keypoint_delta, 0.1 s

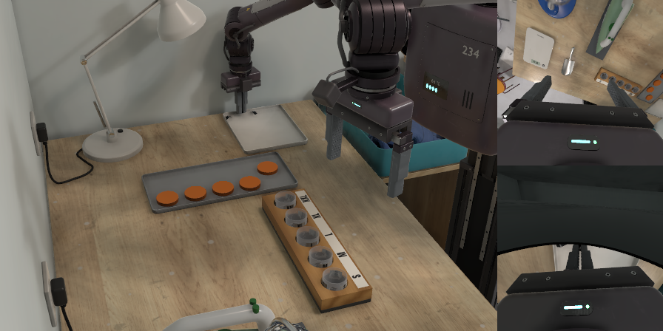R -34 944 1814, 0 100 0, 90 0 44, 4. L 153 505 788, 0 100 0, -59 0 81, 110. Base. Camera 1774, -1 53 84, 100 1 0

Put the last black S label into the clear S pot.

R502467493504499503496499499 L500500500
